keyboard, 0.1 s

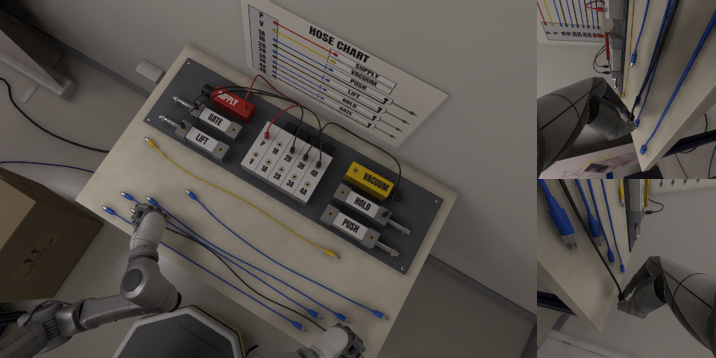R 207 1041 -175, 67 63 -39, 53 -5 85, 1, tips 16 38 135, 18 61 136, 7 48 68, -11 46 61. L -332 1042 157, -65 63 43, -53 4 -85, 1, tips 17 -39 134, 17 -63 135, 7 -49 68, -11 -46 61. Base. Camera 1087, 0 97 23, 100 0 0

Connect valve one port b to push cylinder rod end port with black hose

R> a2 r5 w13 x1 L> d6 r5 w8 x1
